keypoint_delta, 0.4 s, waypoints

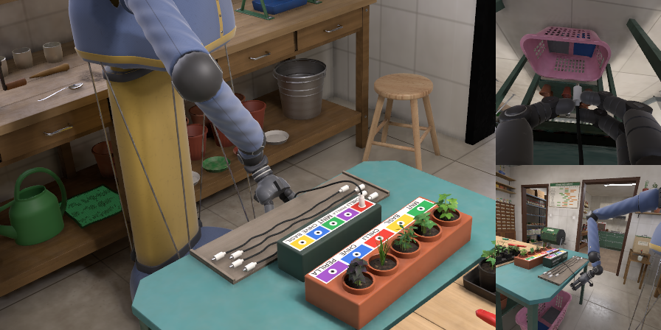R 59 1204 1811, 46 73 -50, 72 2 69, 5, tips 0 -17 159, 15 12 160, -15 9 160. Base. Camera 1878, -3 47 88, 100 7 0

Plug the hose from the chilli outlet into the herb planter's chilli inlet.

R500500500504500504497499497t500508496i500493497m500497498 B500500500
